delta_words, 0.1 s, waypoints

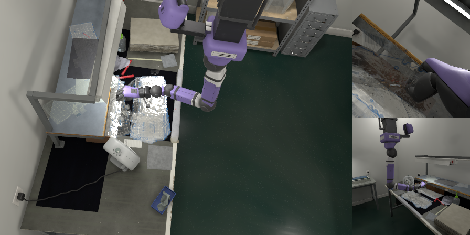R -140 1662 949, -71 70 -7, -69 -72 -7, 0, tips 15 40 120, 22 52 120, 4 52 123, -12 55 118, -28 50 106. Camera 1783, 11 88 45, 99 -13 0

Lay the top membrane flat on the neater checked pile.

R right 0 tipaway 0t501510496i499491496m500497498r500500500l500500500
